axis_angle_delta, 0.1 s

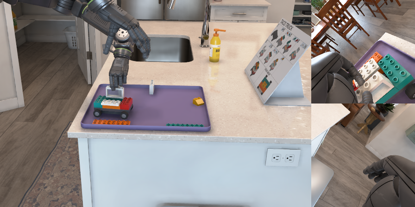R 575 -82 339, 0 0 -100, 100 0 0, 81, tips 13 -10 103, 18 89 104, 3 90 105, -11 90 102, -24 88 86. L 445 292 87, -1 -1 -100, 3 100 -1, 6, tips 16 -25 90, 15 -49 91, 6 -38 52, -8 -36 47, -18 -35 43. Base. Camera 779 -954 588, -14 91 -40, 99 15 1

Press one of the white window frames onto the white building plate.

right position: 0.1 0.0 0.0
left position: 0.0 0.0 -0.9; rotation: 0.05 1.00 0.01 0.1; gripper: 0.0; thumb: 0.1 -1.4 -0.6; index: 0.3 1.3 -0.8; middle: 0.0 0.0 0.0; ring: 0.0 0.0 0.0; little: 0.0 0.0 0.0
base: 0.0 0.0 0.0
